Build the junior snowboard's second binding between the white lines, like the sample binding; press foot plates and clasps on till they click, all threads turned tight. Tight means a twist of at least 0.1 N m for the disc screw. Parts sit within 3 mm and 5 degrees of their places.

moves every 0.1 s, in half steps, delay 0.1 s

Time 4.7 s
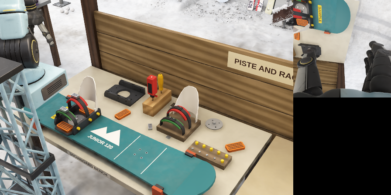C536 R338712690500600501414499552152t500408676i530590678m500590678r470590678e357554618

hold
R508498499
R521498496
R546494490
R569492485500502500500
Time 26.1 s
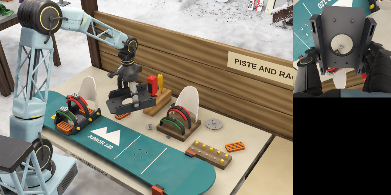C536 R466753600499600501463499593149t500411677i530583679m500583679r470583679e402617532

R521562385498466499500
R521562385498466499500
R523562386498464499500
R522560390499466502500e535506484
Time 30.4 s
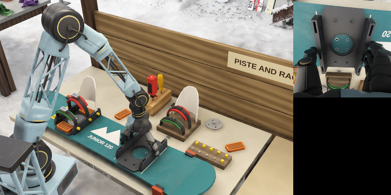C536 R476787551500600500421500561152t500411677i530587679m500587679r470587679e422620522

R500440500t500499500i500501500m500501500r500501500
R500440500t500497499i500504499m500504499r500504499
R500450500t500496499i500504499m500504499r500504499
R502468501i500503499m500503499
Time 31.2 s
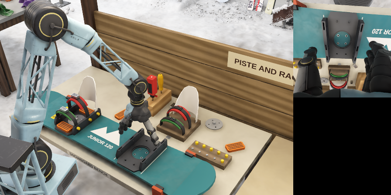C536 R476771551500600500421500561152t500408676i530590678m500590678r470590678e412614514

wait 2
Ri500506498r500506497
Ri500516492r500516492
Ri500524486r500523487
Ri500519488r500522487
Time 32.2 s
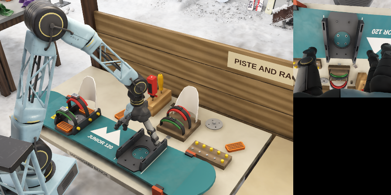C536 R476771551500600500421500561152t500408676i530616663m500591678r470619662e411614514

R502500501t500502500m500498500
R505500504500506500500t500505500m500495500
R511500506500516500500t500508500m500492500
R520500510500528500500t500510500m500490500
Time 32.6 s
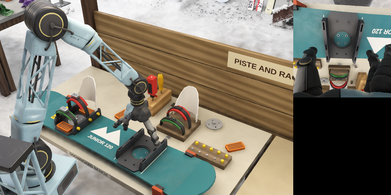C536 R476771551500600500422500562152t500410676i530624657m500588678r470624657e412614514

R528500516500540500500t500511500m500489500
R539500525500554500500t500509500m500489500
R546502528500564500500t500507500m500489500
R550502531502570501500t500506499m500489499
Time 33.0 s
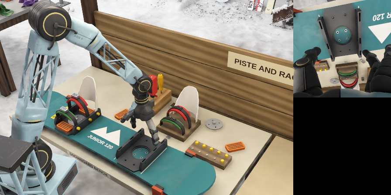C536 R481771554499600500437500578133t500420677i530624657m500577678r470624657e414616519

R550502531503570500500t500506499m500489500e516522545
R550500531501570498500t500507499m500489500
R548500532501570498500t500508499m500489500
R550500531501570498500t500508500m500488500
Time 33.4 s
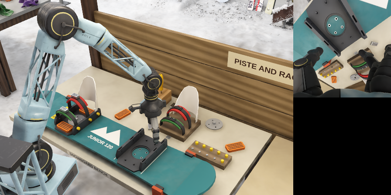C536 R492771561499600502488498599110t500429676i530624657m500562678r470625657e418620528

R551500529501572498500t500509500m500488500
R550502531501572498500t500509500m500488495
R551502532501570498500t500509500m500488490
R550502531501570498500t500509500m500489485
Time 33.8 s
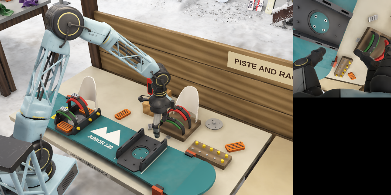C536 R502771567500600502538498593087t500438676i530624657m500548677r470625657e421625537

R550500531502570497500t500509500m500490486
R548500532501570496500t500510499m500490491
R550500531501570496500t500510494m500490496
R550502531500572497500t500511489m500491499e503542558
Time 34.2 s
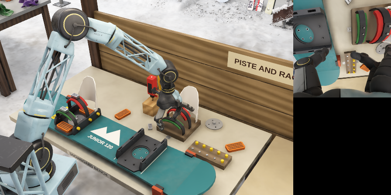C536 R511771573502600503574497568065t500446676i530624657m500535662r470625657e423632546

R550502531501572498500t500511485m500495500e505546559
R550500534500570497500t500511486m500497500
R550500534501570496500t500510491
R550502531501570496500t500508496
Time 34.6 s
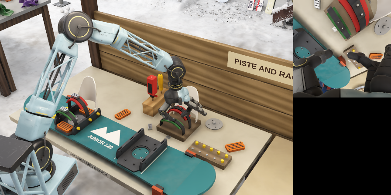C536 R522772580504600501598496517040t500462662i530624657m500525660r470625657e424641558

R550502531500572497500t500507500
R552502530500572497500t500506501
R551502532500570497500t500502499i500498502m500492497r500497502
R550500531500570497500t500501500i500501500m500499500r500501500
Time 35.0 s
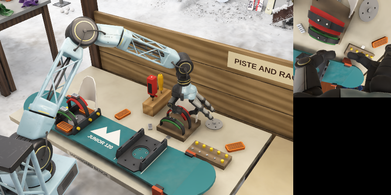C536 R531772586505600498596494473032t500470657i530624657m500525660r470625657e427652568

R550500531498570496500t500501499m500498499r500501500
R551502532498572496500t500501501m500504502
R550502531498572499500m500503501e535574530
R551502532498572499500
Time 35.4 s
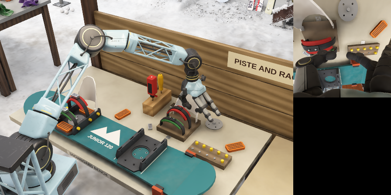C536 R543772593505600494566492425027t500472657i530624658m500522659r470626656e432666576

R552504530498570499500t500501500i500502498r500501499
R551512532500570497500r500502498
R551522529500570497500
R550538531498572499500
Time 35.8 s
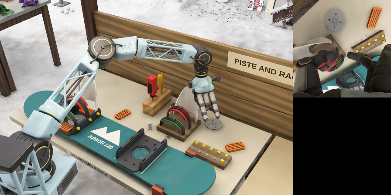C536 R553772600502600491522491403028t500473658i530623659m500525660r470623659e442681579

R552552530500572500500
R552566528500568500500r500503497
R549572525501564498500
R540570523501556498500
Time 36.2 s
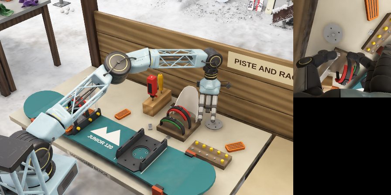C536 R563782606497599490472489405028t500473658i530623659m500525660r470623659e457700575

R534562519501546498500
R525546514501532498500
R517532508503518500500
R506516505503508500500
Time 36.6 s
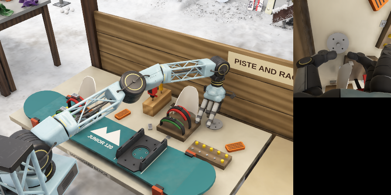C536 R570795610494599490442489419028t500473658i530623659m500525660r470622659e471718565

R502508501
hold
hold
hold
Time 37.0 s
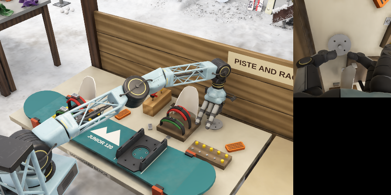C536 R571797611494599491439489421028t500473658i530623659m500525660r470622659e473721563

R502510501
R502522501
R502540501
R502546501
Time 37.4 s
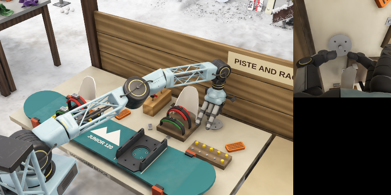C536 R571799611494599492439490421028t500473658i530623659m500525660r470622659e473723562

R502544501
R502532501
R500520500
R500510500
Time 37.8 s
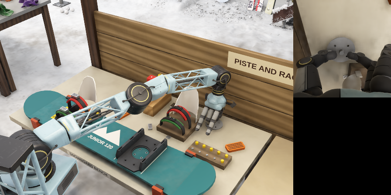C536 R571808611494599492439489421028t500473658i530623659m500525660r470622659e475729560

R500506500
hold
hold
Rt500501501i500502498m500498500r500502498
Rt500504501m500495500
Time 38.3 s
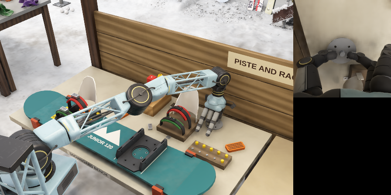C536 R571809611494599492439490421028t500474657i530623659m500525660r470622659e475730560

hold
Rt500504500m500495500r500503497
Rt500503500m500495500
Rt500503500m500495500
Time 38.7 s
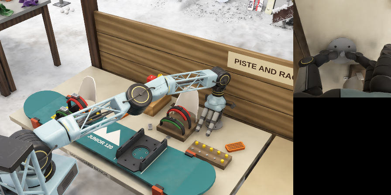C536 R571809611494599492439490421018t500478658i530622659m500519660r470621660e475730560

Rt500503500m500495500
Rt500503500m500500499
Rt500504500m500501500
Rt500501500
Ri500501498m500496499r500503498
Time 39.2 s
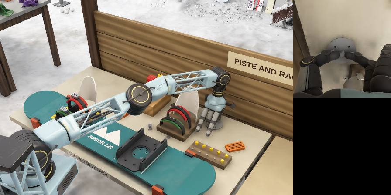C536 R571809611494599492439490421013t500481658i530622659m500517660r470621660e475730560

Rt500499499i500498502m500494498r500499501
Rt500500499i500496503m500494498r500496503
Rt500501499i500496503r500494505
Ri500496503r500494504
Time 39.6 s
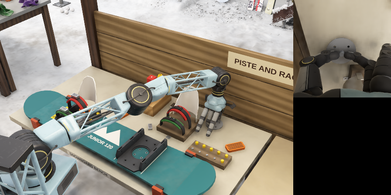C536 R571809611494599492439490421011t500481657i530619662m500515660r470621661e475730560

Ri500494504r500494504
Ri500494504r500495504
Ri500494504r500493505
R500496500i500494504r500494504
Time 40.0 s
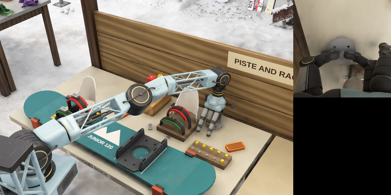C536 R571809611494599492439490421011t500481657i530612667m500515660r470613666e475730560

R500490500i500495503r500499500
R498478496500498500500t500502499r500499500
R495464491500492500500i500497501r500498501
R489442481500486500500t500502499r500496502e462434546
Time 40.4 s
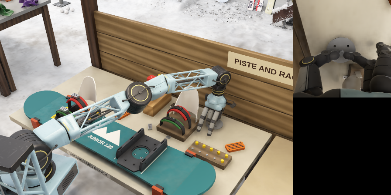C536 R571807610494599492440490421009t500481657i530606670m500513659r470609669e474728561

R485424471500480500500m500498500
R481408460500470500500
R474400452500462500500t500503499
R467408441497454500500m500497499
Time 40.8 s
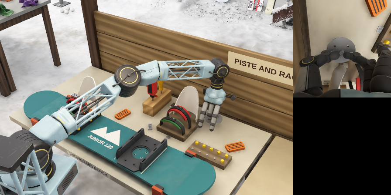C536 R568791604495600492455491411009t500481657i530605671m500513660r470605671e465711570

R461424437497448500500
R453450430497440500500m500496498e429408526
R449468425499436502500e428412518
R442484425497432500500
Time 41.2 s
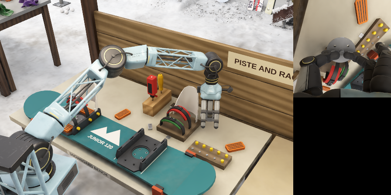C536 R560778590499600491491491401009t500482657i530605671m500514660r470605671e451689576

R441490426497430500500
R435496430497428500500
R434496431499430502500
R431496439499430502500
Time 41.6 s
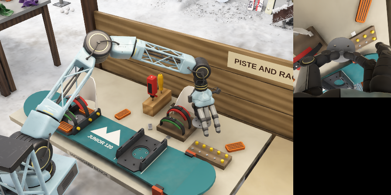C536 R548777576505600491539490409009t500482657i530605671m500514660r470605671e438671576

R430494440499430502500e453416466
R426496448499428502500e453418459
R424496451499430502500e458418450
R422496454500430500500e461418439
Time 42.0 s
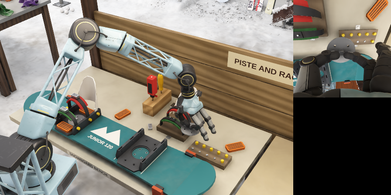C536 R536776565508600494574490434009t500482657i530605671m500514660r470605671e428653568

R419496458500430500500
R415496462499430502500
R415496467499430502500
R414498471499430502500
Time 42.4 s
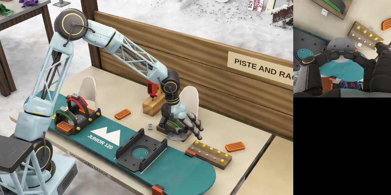C536 R517776556511599499598489484009t500482657i530605671m500514660r470605671e421636554

R411498474499430502500
R406498481500430503500
R404500484500430503500
R406508488500432503500
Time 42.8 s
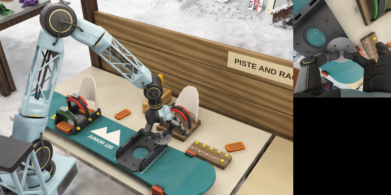C536 R498776551510599504594489533009t500482657i530605671m500514660r470605671e414624538

R408518492499436502500
R417534496499444502500
R430546496500454503500
R450556499500468503500
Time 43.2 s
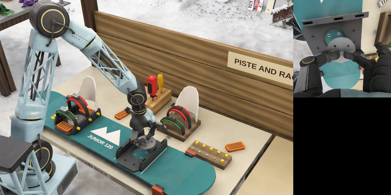C536 R480781549508599507571490570009t500482657i530605671m500514660r470605671e411617527

R470556500500480503500
R484544501502490501500
R494528501502496501500
R498514499
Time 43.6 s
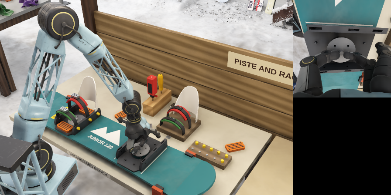C536 R475791549506599508561490578009t500482657i530605671m500514660r470605671e418620527

R500508500500500500500
hold
R500500500
hold
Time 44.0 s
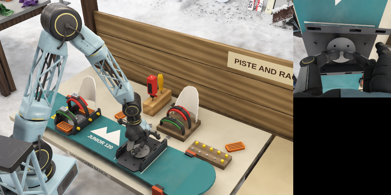C536 R475792549506599508561490579009t500482657i530605671m500514660r470605671e420621528

hold
R503502500495500494500
R506508499490502490500
R502512501490502490500
R502512501
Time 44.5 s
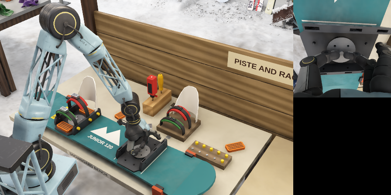C536 R475793549510599504561490579009t500482657i530605671m500514660r470605671e418622531

R498508499
R497504500
R497506500504500505500
R500506500508500509500
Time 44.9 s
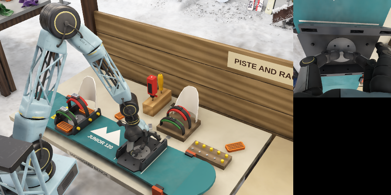C536 R475795549512599503561490579009t500482658i530605671m500513660r470605671e417623534

R504504498508500509500
R504500498
hold
R502500501502500501500
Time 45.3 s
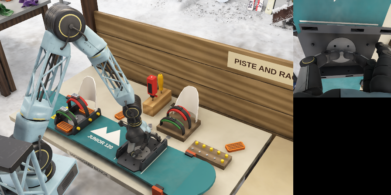C536 R475795549507600507561490578009t500482657i530605671m500514660r470605671e422623530

hold
hold
R500500500t500502499
Rt500501500m500499500
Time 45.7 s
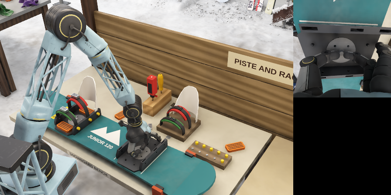C536 R476795549506600508562490578009t500482657i530605671m500514660r470605671e423623529

Rt500499500m500501500
hold
Rt500498500m500502500
Rt500497500i500504498m500504500r500504498
Rt500494500i500511493m500507500r500511493
Rt500493500i500513492m500508500r500513491
Rt500495500i500513491r500513490
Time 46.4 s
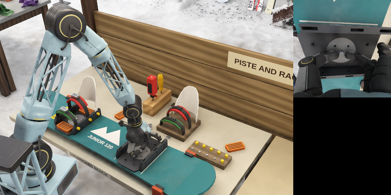C536 R476796549506600508562490578018t500478658i530611667m500519660r470611667e423623529

Rt500498500i500510492r500510492
hold
Ri500504496r500504497
hold
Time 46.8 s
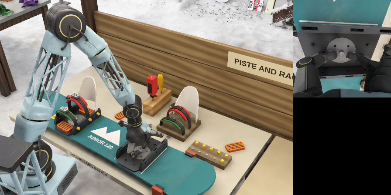C536 R476796549506600508562490578026t500474657i530623659m500523660r470623658e423623529

R500496500r500501499
R500488500
R500472500i500501500e470486500
R500456500
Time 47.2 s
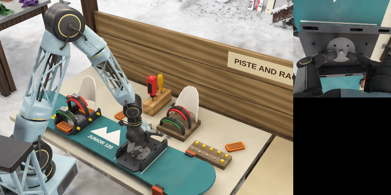C536 R476794549506599508562490578026t500474657i530624657m500523660r470624657e422622529

R500450500
R500452500
R501468498
R500482500
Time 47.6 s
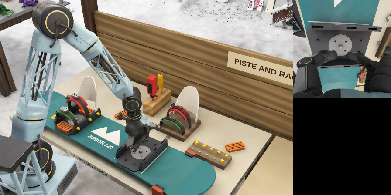C536 R476784549507599508562490578026t500474657i530625657m500523660r470624657e414618526

hold
hold
hold
R512498501500506500500t500503501m500496500
R525496504499514502500t500505501m500495500
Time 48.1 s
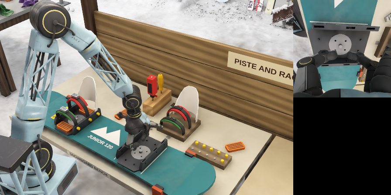C536 R476783549506599508562490578026t500474657i530625657m500523660r470624657e412617525

R547494508499528502500t500505500
R566492513499540502500t500501499i500499501m500498499r500499501
R591490517497554500500t500502499i500496504m500496498r500495505
R607490519497564500500t500501500i500500499m500499500r500501500
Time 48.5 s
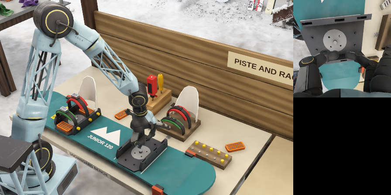C536 R482782550506600506572491569017t500478658i530625657m500519660r470624657e414620530

R617494522499568502500t500500499i500500499m500498500r500500501
R618500521500570500500t500501500i500503498m500501501r500502498
R615514521500570500500
R611532520500566500500e557584580
